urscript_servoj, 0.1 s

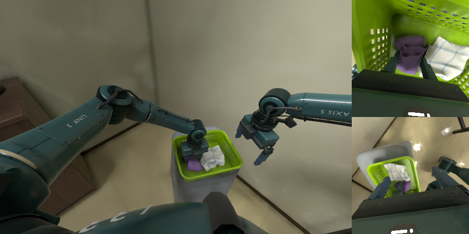R joints 100 35 -116 98 -84 69 122, 468 -157 721, 0 0 -100, -88 -47 0, 110. L joints 79 9 -119 71 89 -56 -86, 470 33 555, 0 -1 -100, 47 -88 1, 55. Torso joints 223. Base. Camera 110 21 1156, 71 19 -68, 26 -97 0
servoj([1.7473, 0.6074, -2.0267, 1.7113, -1.4647, 1.2019, 2.1337]) # right
rq_move(0) # right
servoj([1.3708, 0.1512, -2.0834, 1.2478, 1.5510, -0.9853, -1.4994]) # left
rq_move(129) # left
set_torso([0.223])
set_base([0.000, 0.000, 0.0000])

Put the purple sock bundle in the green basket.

servoj([1.4436, 0.1939, -2.0488, 1.3443, 1.5672, -1.0424, -1.4728]) # left
set_base([0.000, 0.000, -0.0001])
